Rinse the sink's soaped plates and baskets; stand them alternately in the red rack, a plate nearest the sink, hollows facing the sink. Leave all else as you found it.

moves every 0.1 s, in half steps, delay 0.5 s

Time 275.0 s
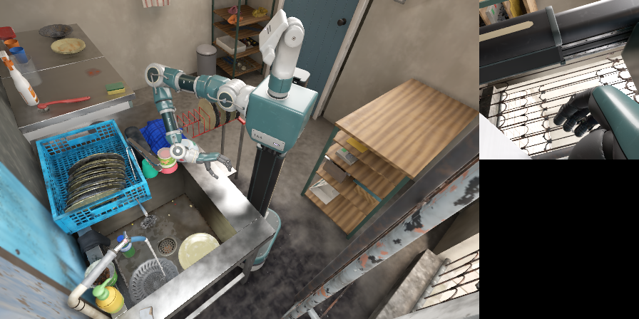C549 R502729425560569459579457543052t515513624i521580626m504580625r488581622l472583609e432649485

R453554387493484540500
R449562397495482546500
R446568407497480550500
R440574418499478554500
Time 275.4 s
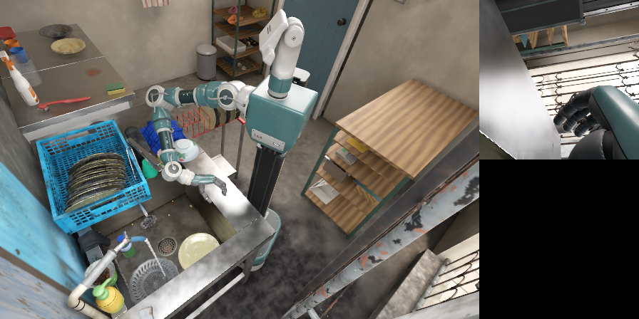C549 R495737394550572453583475550052t515513624i521580626m504580625r488581622l472583609e432669473

R434580428501476556500
R430584438501476556500
R425586450501476556500
R417588464499476554500
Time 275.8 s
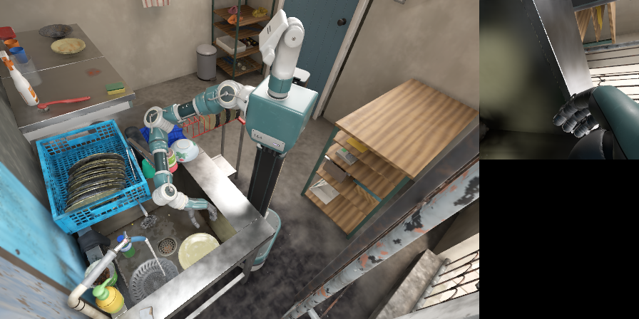C549 R484750371533583455579501561052t515513624i521580626m504580625r488581622l472583609e433681451

R411590476499476552500
R408590488499478548500
R408586496497482542500
R420572504495484534500
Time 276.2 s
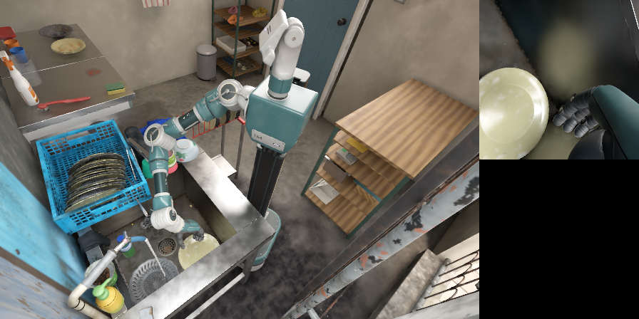C549 R469767356507591459562528573052t515513624i521580626m504580625r487581622l472583609e437685430

R442552510497488526500
R466530509498494516500
R486514508
hold
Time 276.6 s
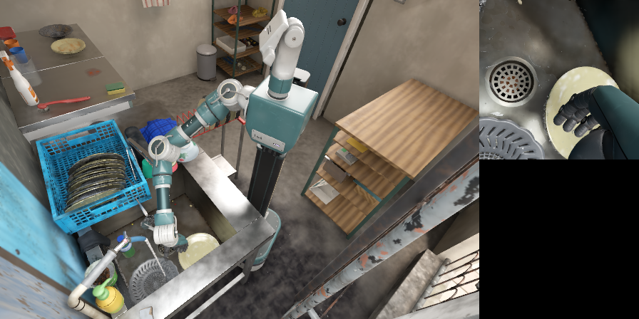C549 R449785351482589458536546582052t515513624i521580626m504580625r487581622l472583609e444688418

hold
hold
hold
hold
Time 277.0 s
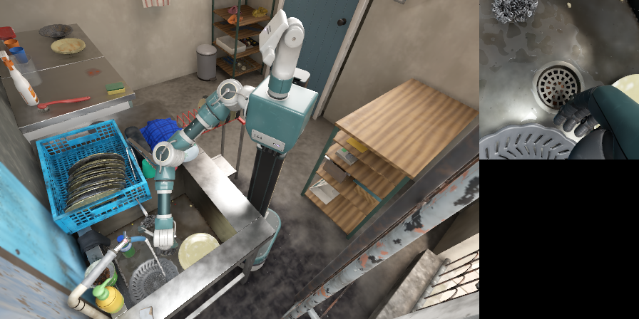C549 R437795351471585455523552583052t515513624i521580626m504580625r487581622l472583609e448692415

R502500504
hold
R502500504
hold
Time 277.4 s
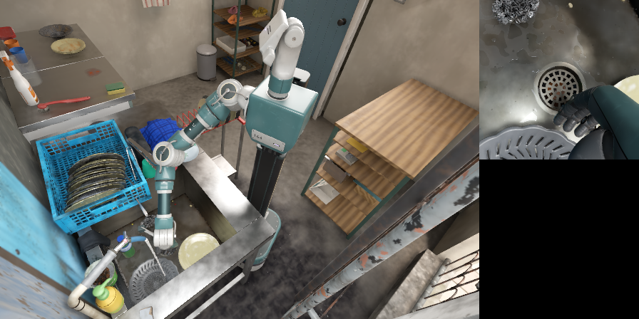C549 R437795352471585455523552583052t515513624i521580626m504580625r487581622l472583609e448692415

hold
hold
hold
hold
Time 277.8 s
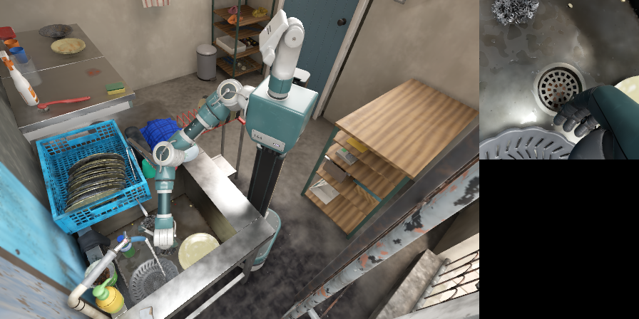C549 R437795352471585455523552583052t515513624i521580626m504580625r487581622l472583609e448692415

hold
hold
hold
hold
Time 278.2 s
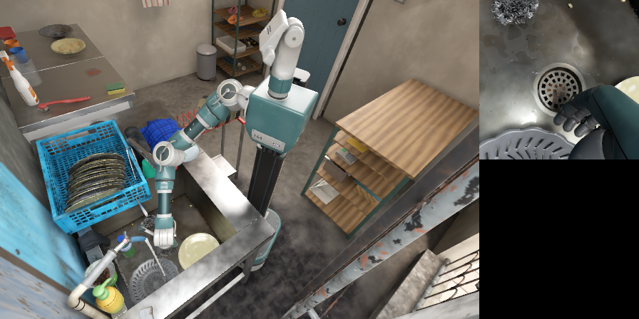C549 R437795352471585455523552583052t515513624i521580626m504580625r487581622l472583609e448692415

hold
hold
hold
hold
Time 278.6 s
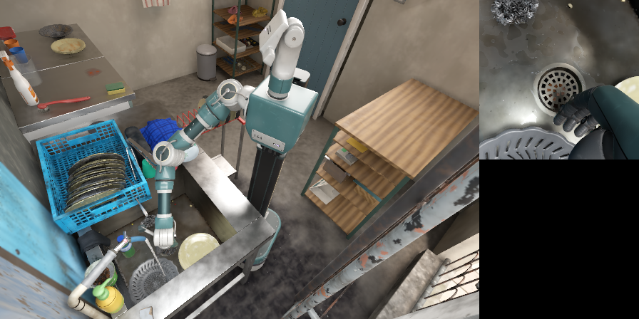C549 R437795352471585455523552583052t515513624i521580626m504580625r487581622l472583609e448692415

hold
hold
hold
hold
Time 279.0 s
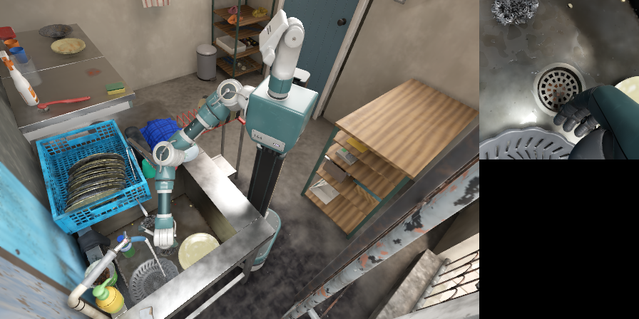C549 R437795352471585455523552583052t515513624i521580626m504580625r487581622l472583609e448692415

hold
hold
hold
hold
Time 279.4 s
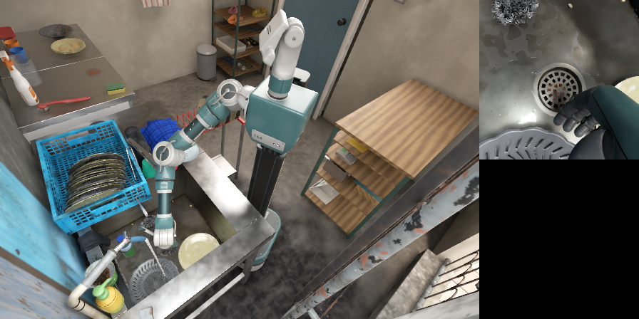C549 R437795352471585455523552583052t515513624i521580626m504580625r487581622l472583609e448692415

hold
hold
hold
hold
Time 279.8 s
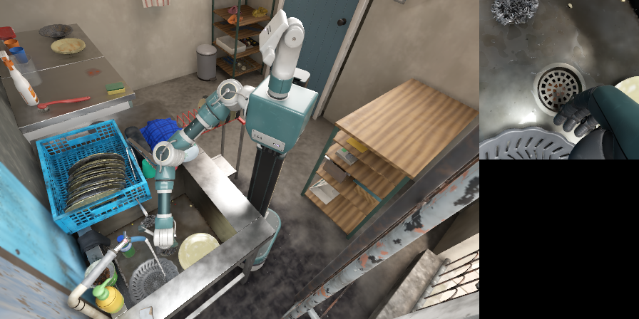C549 R437795352471585455523552583052t515513624i521580626m504580625r488581622l472583609e448692415

hold
hold
hold
hold
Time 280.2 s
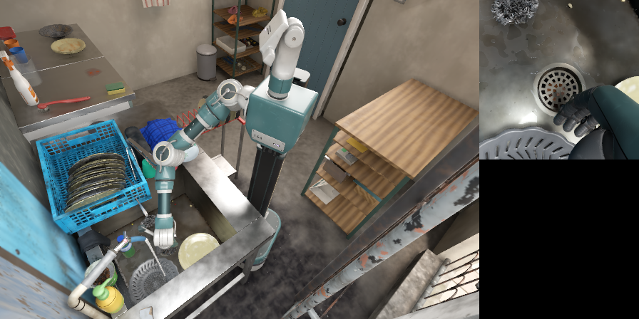C549 R437795352471585455523552583052t515513624i521580626m504580625r487581622l472583609e448692415

hold
hold
hold
hold
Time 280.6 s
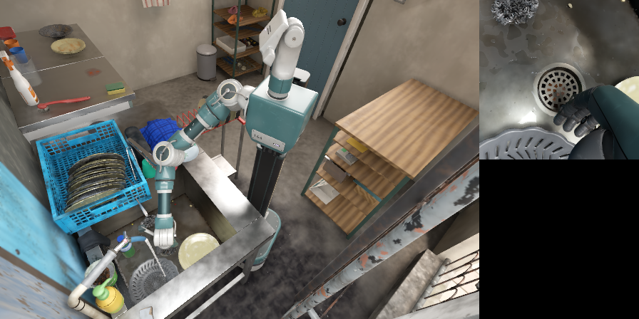C549 R437795352471585455523552583052t515513624i521580626m504580625r487581622l472583609e448692415

hold
hold
hold
hold
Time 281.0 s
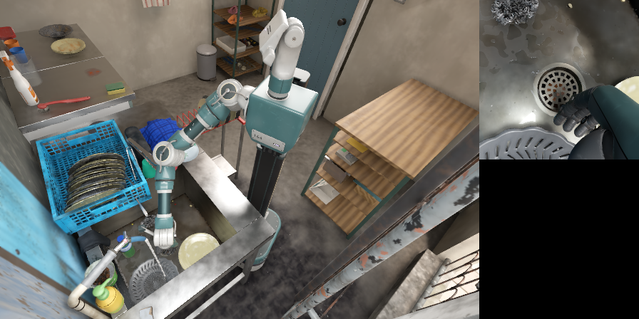C549 R437795352471585455523552583052t515513624i521580626m504580625r487581622l472583609e448692415

R502506500t500497500i500503500m500503500r500503500l500503500
R504514500502500500500
R504526498504500500500t500498500i500502500
R502532496506500498500
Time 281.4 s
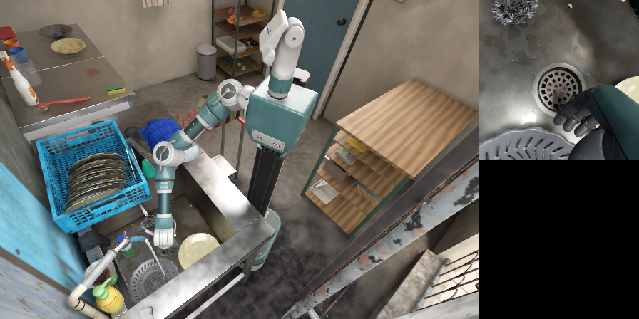C549 R437795352471585455523552583052t515513624i521580626m504580625r487581622l472583609e448692415

R502534496
R500528496502500500500
R500520498
R502512498
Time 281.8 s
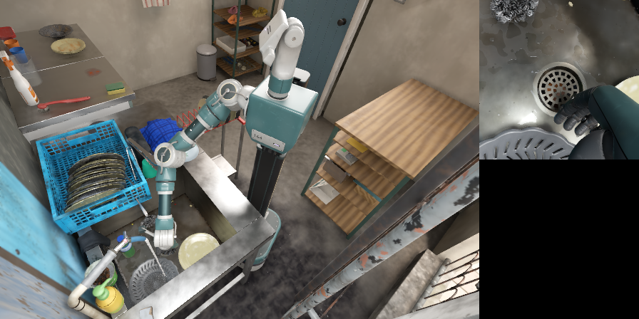C549 R437797352471585455523551583056t515511624i521582626m504582625r487583622l472585609e449693414

hold
hold
hold
hold
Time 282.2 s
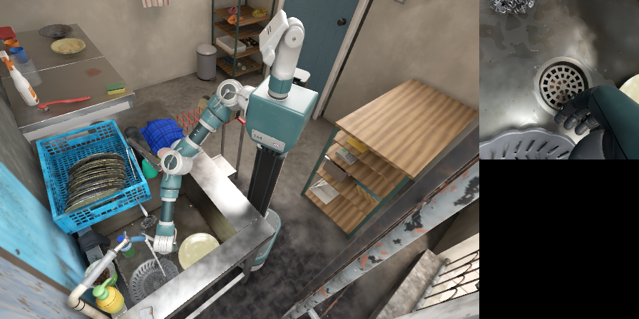C549 R437804351472586458523548584057t515511624i521583626m504583625r487584622l472586609e457696409

hold
R500496500
hold
hold
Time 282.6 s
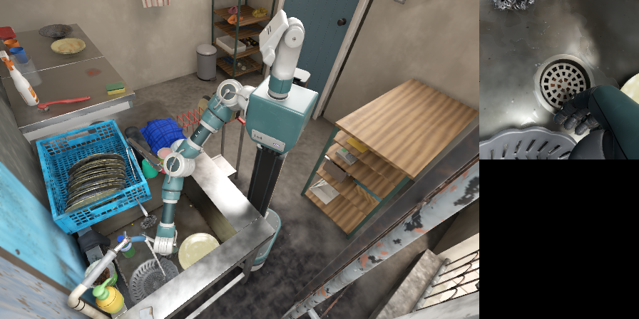C549 R437805351472586458523548584057t515511624i521583626m504583625r487584622l472586609e459697407

hold
hold
hold
hold
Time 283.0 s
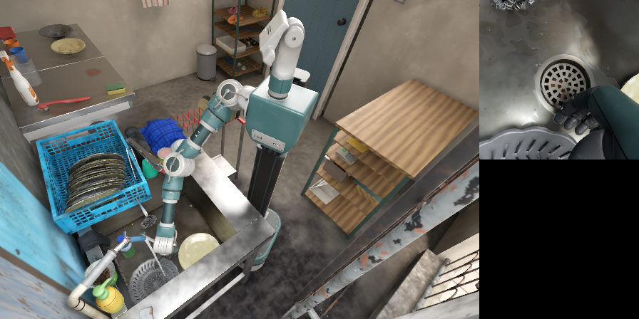C549 R437805351472586458523548584057t515511624i521583626m504583625r487584622l472586609e459697407

hold
hold
hold
hold
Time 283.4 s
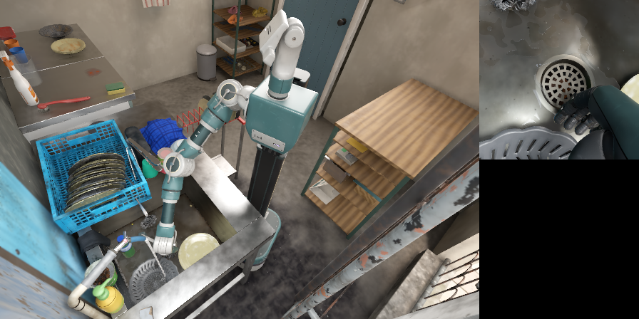C549 R437805351472586458523548584057t515511624i521583626m504583625r487584622l472586609e459697407

hold
hold
hold
hold
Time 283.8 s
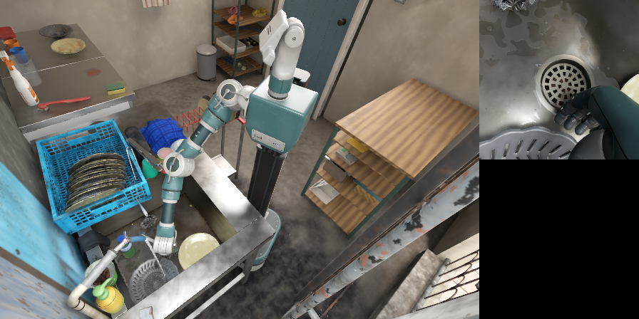C549 R437805351472586458523548584057t515511624i521583626m504583625r487584622l472586609e459697407

hold
hold
hold
hold
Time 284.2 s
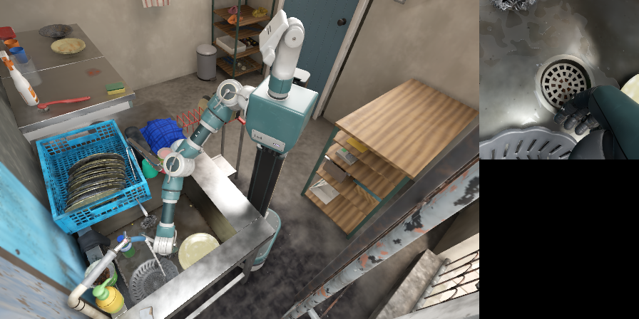C549 R437805351472586458523548584057t515511624i521583626m504583625r487584622l472586609e459697407

hold
hold
hold
hold
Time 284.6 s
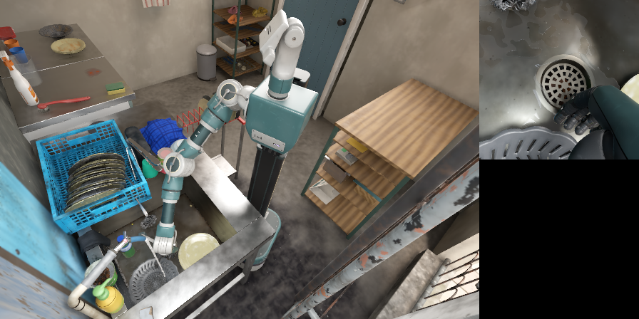C549 R437805351472586458523548584057t515511624i521583626m504583625r487584622l472586609e459697407

hold
hold
hold
hold
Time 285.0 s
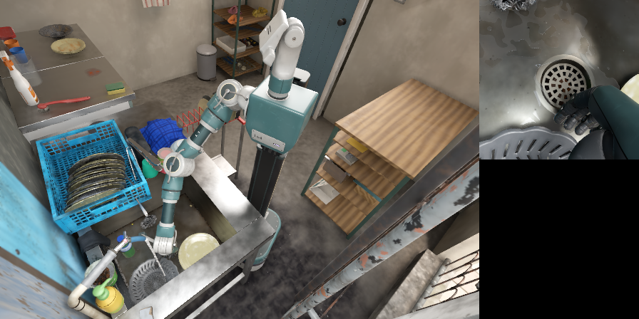C549 R437805351472586458523548584057t515511624i521583626m504583625r487584622l472586609e459697407

hold
hold
hold
hold
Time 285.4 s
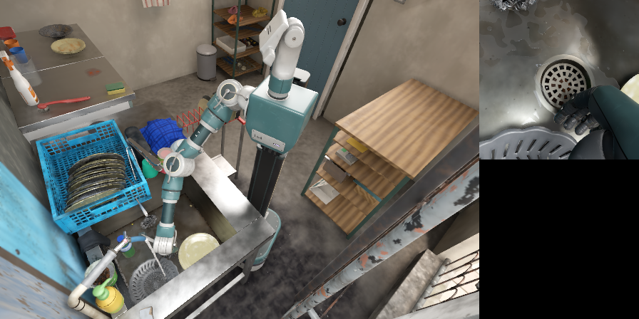C549 R437805351472586458523548584057t515511624i521583626m504583625r487584622l472586609e459697407

Ri500505500m500505500r500506500l499494501
hold
Rm500505500r500505500l499494501
Rm500503500l499494501
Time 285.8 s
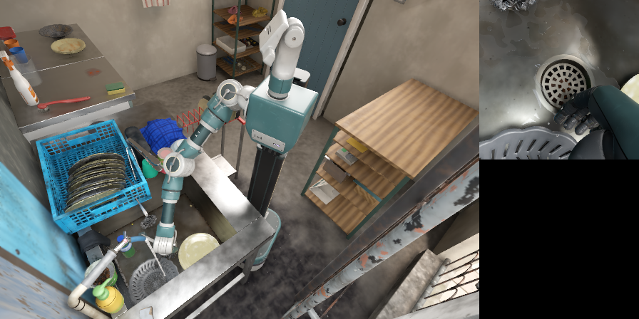C549 R437805351472586458523548584057t515511624i521583626m504583625r487584622l472586609e459697407

Rl499494501
Rl500494500
Rl500494500
Rl500494500
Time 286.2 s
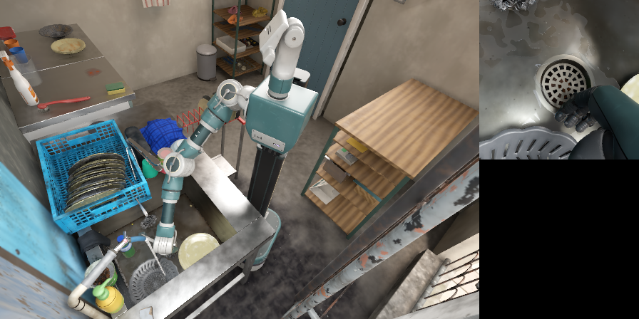C549 R437805351472586458523548584061t515511624i521587626m504587625r487589622l471581610e459697407

Rl500494500
Rl500494500
Rl501494499
Rl501494499
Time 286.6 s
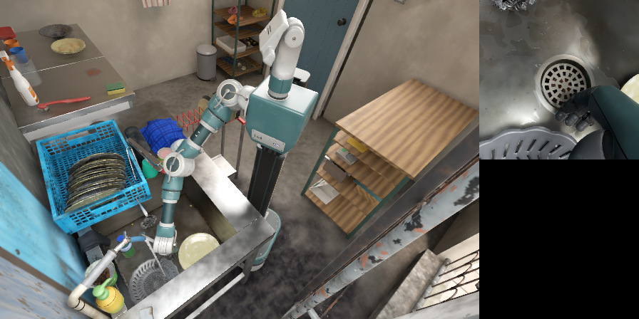C549 R437805351472586458523548584063t515511624i521588626m504589625r487590622l470573611e459697407

Rl501494499
Rl502495499
R502496500l502495499
R502490500500500502500l502495499
